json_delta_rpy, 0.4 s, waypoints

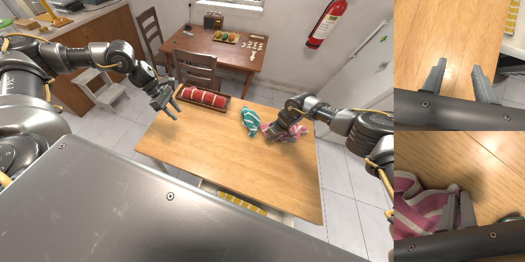R 622 -232 854, 4 -4 -100, -73 68 -6, 6. L 443 259 1054, 1 -57 -82, -100 -8 5, 41. Base. Camera 113 26 1521, 50 20 -84, 37 -93 0

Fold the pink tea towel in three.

{"right": {"position": {"x": 1.9, "y": -1.6, "z": -5.1}, "rotation": {"roll": -0.4, "pitch": -0.7, "yaw": 0.0}, "grip": 0.00}, "left": {"position": {"x": 1.3, "y": -0.2, "z": -0.5}, "rotation": {"roll": 0.1, "pitch": 0.1, "yaw": 0.1}}, "base": {"forward": 0.2, "left": 0.0, "turn_left": 0.0}}
